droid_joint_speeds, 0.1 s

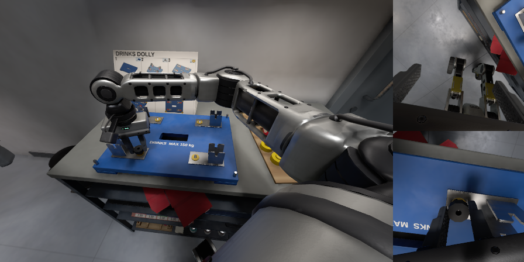R joints 85 20 -83 91 85 -96 -92, 453 -46 927, 0 0 -100, 30 95 0, 30. L joints 120 48 -89 112 118 -104 68, 359 179 1108, 0 0 -100, 0 -100 0, 110. Torso joints 379. Base. Head -34 42. Camera 109 -47 1259, 62 -42 -67, -56 -83 0

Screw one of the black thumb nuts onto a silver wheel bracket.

[-0.01, -0.01, 0.01, -0.01, -0.01, -0.01, 1.98, 0.82, 0.00, 0.00, 0.00, 0.00, 0.00, 0.00, 0.00, 0.00, 0.001, 0.000, 0.000, 0.00, 0.00, 0.00]
